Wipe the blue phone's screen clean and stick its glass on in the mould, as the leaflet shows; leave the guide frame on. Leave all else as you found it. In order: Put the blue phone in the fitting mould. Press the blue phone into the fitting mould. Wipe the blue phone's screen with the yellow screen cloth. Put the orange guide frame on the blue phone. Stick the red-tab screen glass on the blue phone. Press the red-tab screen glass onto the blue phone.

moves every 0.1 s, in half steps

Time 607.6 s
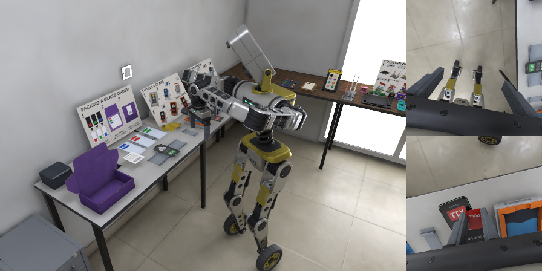C532 R522740709500600500447501415025e478651664 L495668527500600500445500584110e549624480

hold
R491502481
R478502463
R467504445
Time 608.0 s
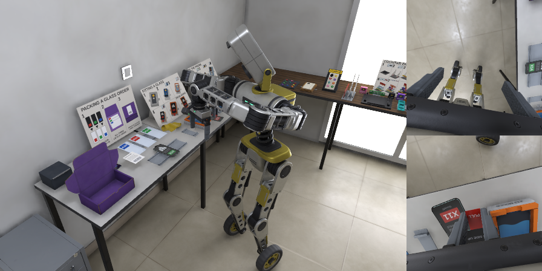C532 R520741705500600500447500415025e476650660 L496668527500600500445500584110e549624480

R462506437
R461506435
R462506440
R473512457
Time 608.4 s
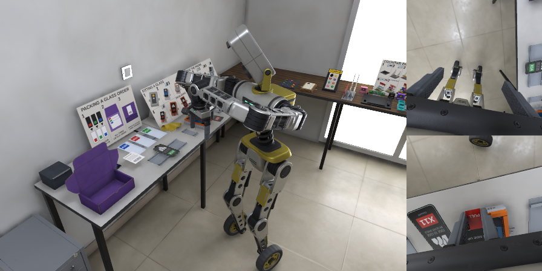C532 R512742692500600500447501415025e470647648 L495668527500600500445500584110e549624480

R484518474499498501500
R492522488
R497522497
R501518501
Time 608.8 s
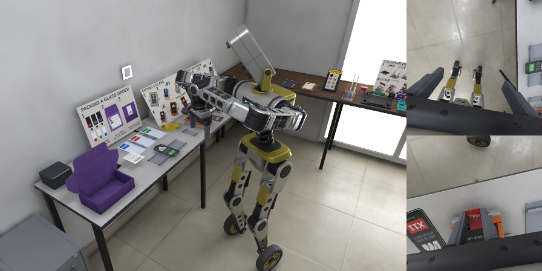C532 R509747688500600500448500415025e470647647 L495668527500600500445500584110e549624480

R500514500
R500508500
hold
hold
hold
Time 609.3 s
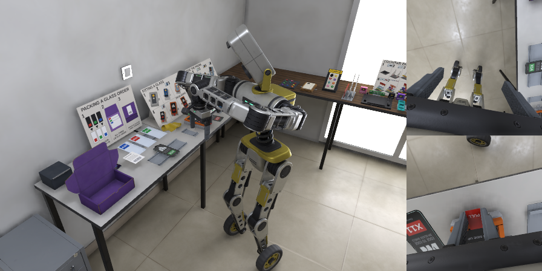C532 R509748688500600500448500415025e470648648 L495668527500600500445500584110e549624480

R500500500500500500515
hold
hold
hold
